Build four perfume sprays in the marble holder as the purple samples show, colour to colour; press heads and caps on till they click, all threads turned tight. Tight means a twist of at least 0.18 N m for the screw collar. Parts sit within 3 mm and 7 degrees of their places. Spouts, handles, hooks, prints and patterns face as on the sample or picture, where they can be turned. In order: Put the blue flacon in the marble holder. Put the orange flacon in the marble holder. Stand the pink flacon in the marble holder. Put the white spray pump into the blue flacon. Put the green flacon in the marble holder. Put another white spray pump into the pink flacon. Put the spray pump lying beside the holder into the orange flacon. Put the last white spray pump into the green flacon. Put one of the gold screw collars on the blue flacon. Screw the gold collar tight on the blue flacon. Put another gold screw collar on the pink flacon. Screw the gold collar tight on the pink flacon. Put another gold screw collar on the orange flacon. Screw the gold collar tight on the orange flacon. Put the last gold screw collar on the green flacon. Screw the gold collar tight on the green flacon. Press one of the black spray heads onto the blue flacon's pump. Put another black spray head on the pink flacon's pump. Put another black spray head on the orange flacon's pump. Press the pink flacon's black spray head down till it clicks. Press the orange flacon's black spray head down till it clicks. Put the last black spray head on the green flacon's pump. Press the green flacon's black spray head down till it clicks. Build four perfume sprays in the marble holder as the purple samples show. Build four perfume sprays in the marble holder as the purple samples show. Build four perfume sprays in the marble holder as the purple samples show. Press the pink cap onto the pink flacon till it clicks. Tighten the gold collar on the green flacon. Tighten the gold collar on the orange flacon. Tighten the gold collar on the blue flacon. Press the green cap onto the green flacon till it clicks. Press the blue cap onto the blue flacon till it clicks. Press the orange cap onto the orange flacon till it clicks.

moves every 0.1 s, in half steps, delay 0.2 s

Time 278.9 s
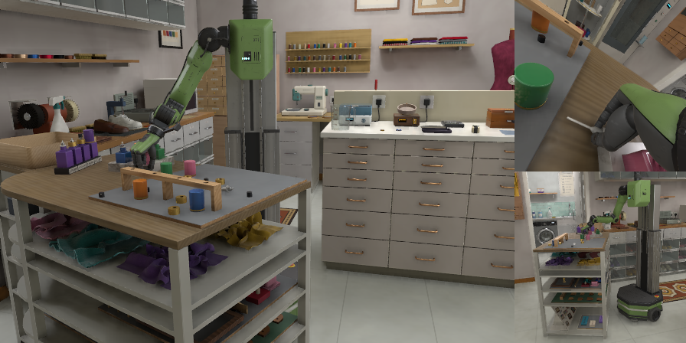C514 R397591632499600499429499430001t515533624i517554626m507543566r490538562e406546727

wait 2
R490498498
R481496492500502500500
R475496487500504503500
R471498485
R471498485499502502500
R475496487499502502500
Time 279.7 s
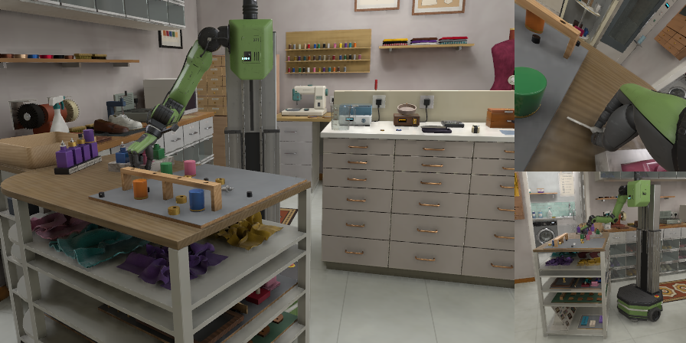C514 R395590629498600500428498431001t515533624i517554626m507543566r490538562e406545725

R477496491
R480494493500502500500
R487496498500502500500
R491496503
hold
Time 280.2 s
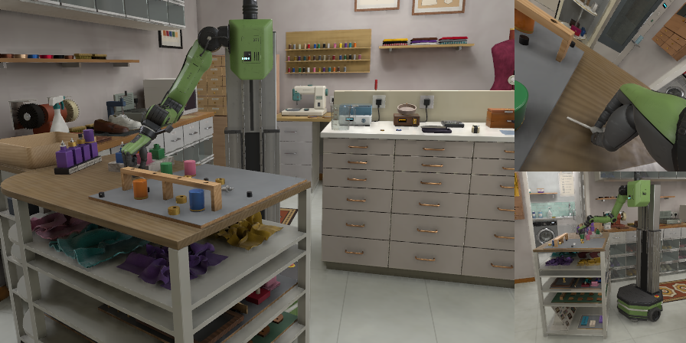C514 R390590625497600499426497433001t515533624i517554626m507543566r490538562e406544720

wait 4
R494496505
hold
hold
hold
Rt501506498i501494498
Rt499500500i500499500
Rt500498500i500501500
Rt500497500i500503500
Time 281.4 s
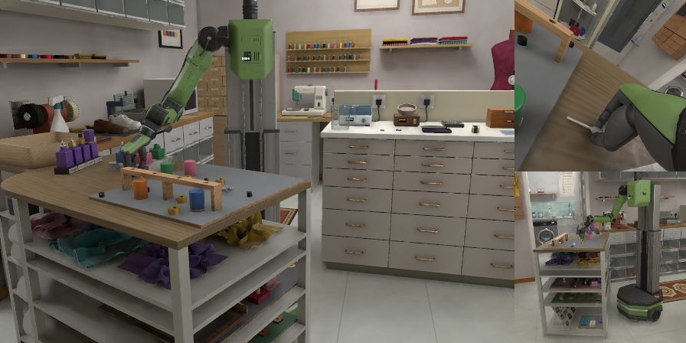C514 R390590625497600499426497433001t515533624i517555626m507543566r490538562e406544720

Rt501497500i500504500
Rt501493500i499511500m500500502r500501501
Rt500495500m500500505r500501503
Rt500498500i499507500r500502503
Rm499500505
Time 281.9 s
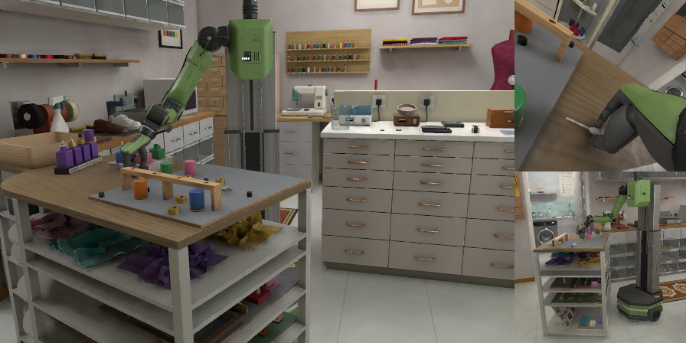C514 R390590625497600499426497433010t515528624i516561626m507543567r490538562e406544720

Rm499500502r500501501
Rm500500502
Rr500500501
hold
Rm500500501
hold
R493484503500500500500
R494462501499502502500
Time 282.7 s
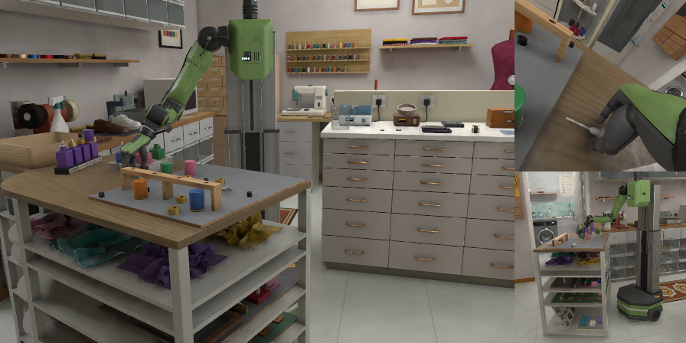C514 R390590625497600499426497433015t515526624i515568626m507543574r490540566e406544720

R499434494498504503500
R508412486498504503500
R522408469496500499500
R541424448495494494500
R559450434494486488500
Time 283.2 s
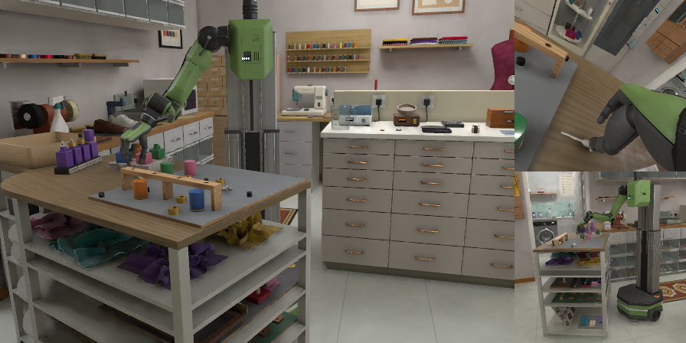C514 R392576622495600498425494434015t515526624i515568626m507543574r490540566e404543717

R569472426492480487500
R575488428492478487500
R581496430493478485500
R587498434495476487500
R591498439494476488500
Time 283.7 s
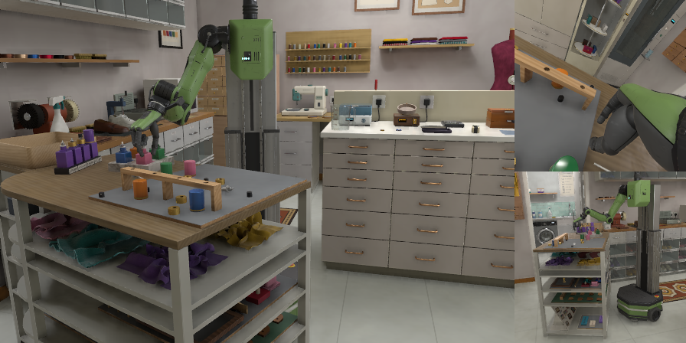C514 R410567603505600492434497425015t515526624i515568626m507543574r490540566e416544700

R593500443494476488500
R597500448494476488500
R595498454495476489500
R592498462496478492500
R582498470496480492500
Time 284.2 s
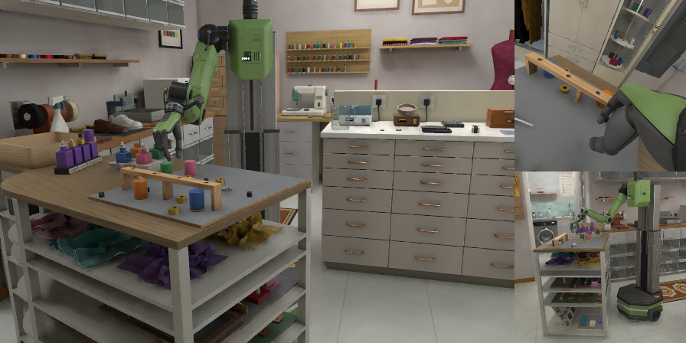C514 R435567587517598490451500413015t515526624i515568626m507543574r490540566e434543688

R572500477496484495500
R551498487498488496500
R525498496
hold
hold
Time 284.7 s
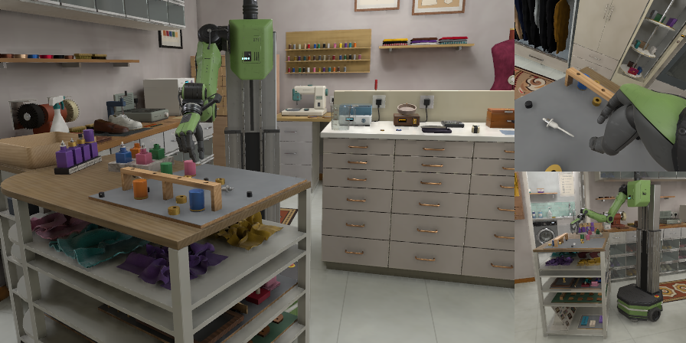C514 R453566580522597491464500407015t515526624i515568626m507543574r490540566e446541682

hold
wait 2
R500504503
R502504501
hold
hold
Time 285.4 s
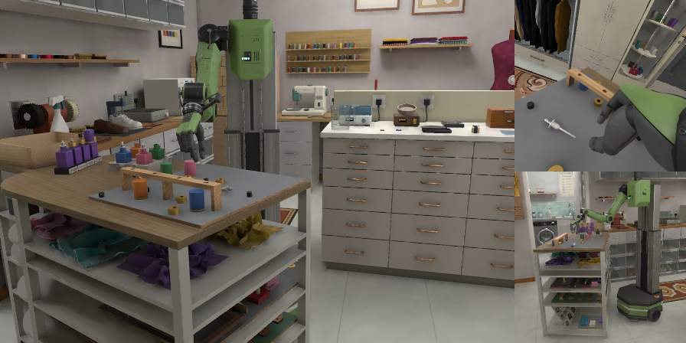C514 R454566580523597491464500407015t515526624i515568626m507543574r490540566e447541681

hold
B497500504
B487500517
R499500504 B472499536
B460498553
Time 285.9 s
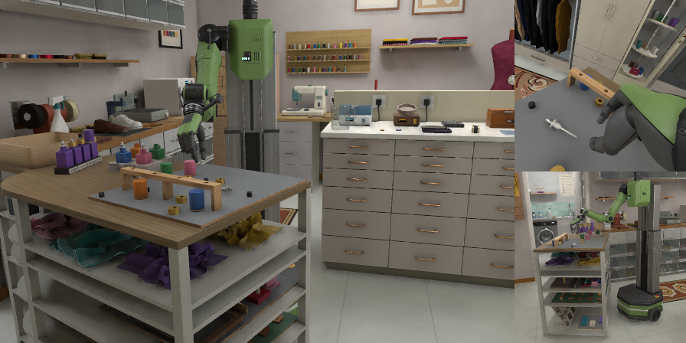C514 R455567580523597491465500406015t515526624i515568626m507543574r490540566e447540681

R504492512497500500500 B455498559
B459498553
R496502502500500500500 B470499540
B485500520
R490508490 B497500498
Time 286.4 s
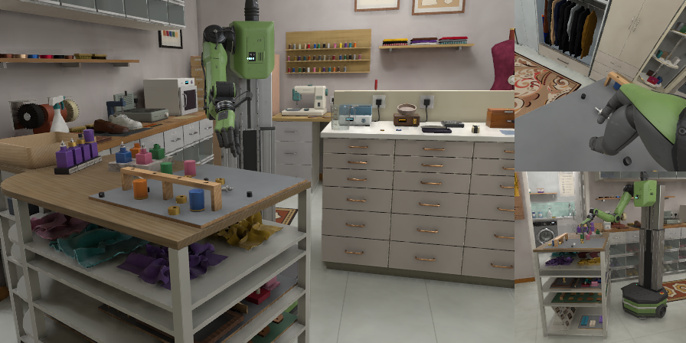C514 R484566597524597494482499402015t515526624i515568626m507543574r490540566e457540693

R485510490 B501500481
B501500466
R482502502 B500500453
R489494512 B500500441
R501492516 B500500433
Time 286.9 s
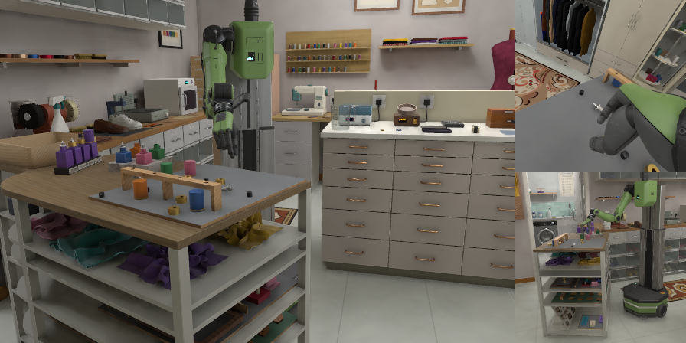C514 R476568597524597495478500402015t515526624i515568626m507543574r490540566e456540696

B499500425
R497502500500502500500 B499500419
B499500418
B500500420
B500500425
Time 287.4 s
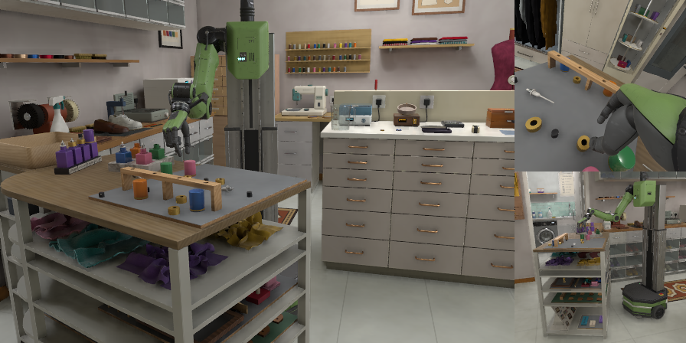C514 R432567607522597488454500411015t515526624i515568626m507543574r490540566e438541707

R504498505 B501500432
B501500441
R498502503500500500500 B501500451
R498502503 B500500464
R500500503 B500500478
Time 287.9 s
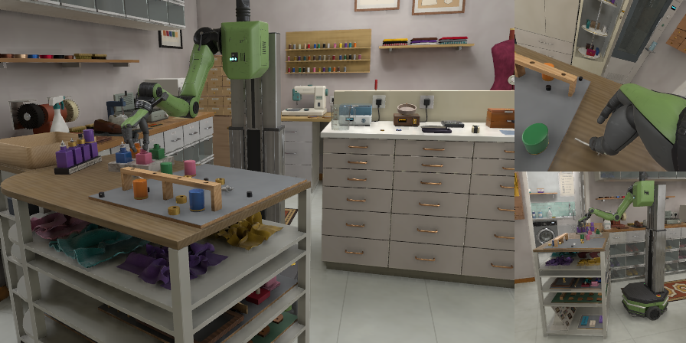C514 R394567626518597483434500425015t515526624i515568626m507543574r490540566e423541722

hold
R503498502
hold
hold
hold
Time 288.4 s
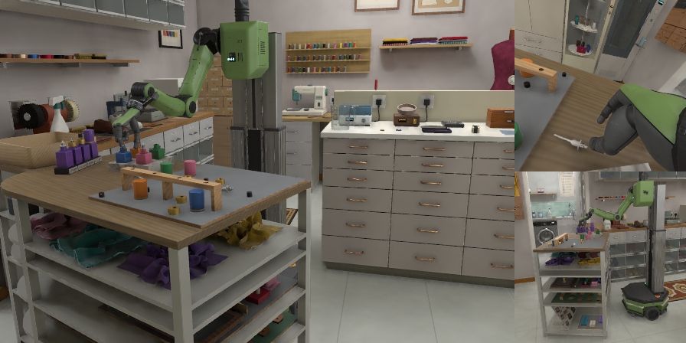C514 R386567631518597482430500429015t515526624i515568626m507543574r490540566e419541727

R497522508
R495544507
R495560507
R495558507
R497552508
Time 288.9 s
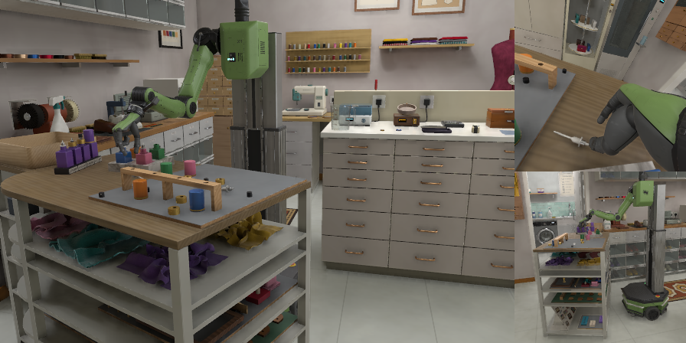C514 R385572631517597482430500429015t515526624i515568626m507543574r490540566e420541728

R497538508
R498520506
R499508504
hold
hold
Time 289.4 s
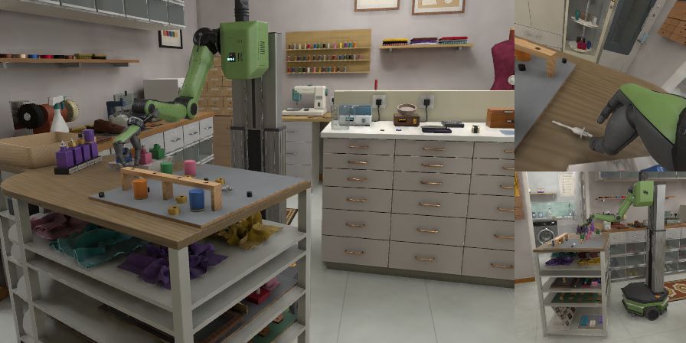C514 R385582631517597482430500429015t515526624i515568626m507543574r490540566e420543729

R506510499
R510520492498498499500
R510526492498498499500
R508524496
R504524501
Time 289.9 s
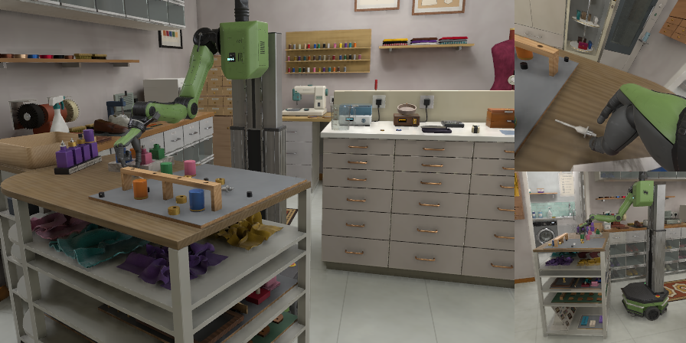C514 R386585630518597482430500428015t515526624i515568626m507543574r490540566e421542729

R503518502
R500510503
R500504503500500500500
R499500504
hold
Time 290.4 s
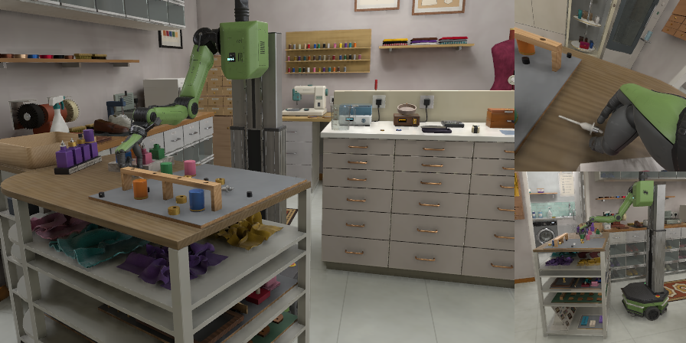C514 R387590629519597482431500428015t515526624i515568626m507543574r490540566e421542728

Rt500504500i500494500
Rt500505500i500493500
Rt500505500i500493499
Rt500504500i501493500
Rt500504500i501494500
Rt500504500i501494500
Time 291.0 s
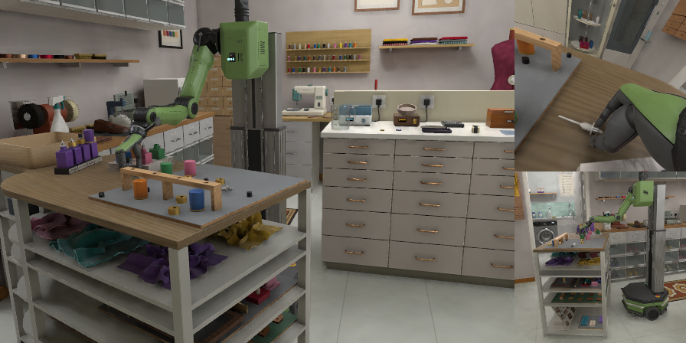C514 R387590629519597482431500428007t515530624i516561626m507543574r490540566e421542728

Rt500502500
Rt500504499i500494498
Rt501509497i501491496m500500497r500500498
Rt501512496i502488495r500500497
Ri502489496m500500497r500500497
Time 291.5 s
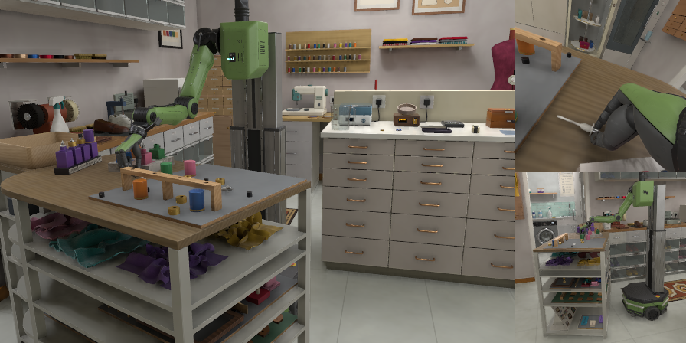C514 R387590629519597482431500428002t515532625i516556626m506543574r490540566e421542728

Rt501512496m500500497r500500497
Ri502488496m500500497r500500497
Rm500500497r500500497
hold
Rm500500497r500499501
